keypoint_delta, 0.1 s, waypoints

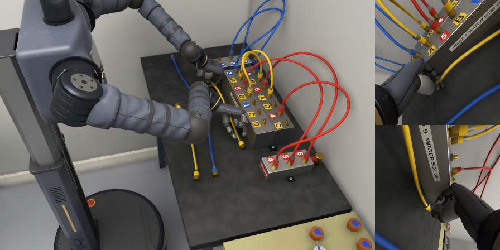R 192 990 904, 27 73 -62, 95 -12 28, 9, tips 15 30 124, 15 64 125, 7 44 74, -10 40 66, -22 39 59. L 110 990 1196, -3 99 15, -98 0 -21, 0, tips 14 -36 124, 16 -58 126, 7 -44 68, -10 -41 60, -21 -40 54. Base. Camera 1888, 0 72 69, 100 0 0

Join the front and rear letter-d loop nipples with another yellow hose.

R499500503497501499505499502t500500500i500500500m499500500r500500501l500500500 L500499500502500497502500497t501494498i500505498m500500501r500500500l501501501 B500500500
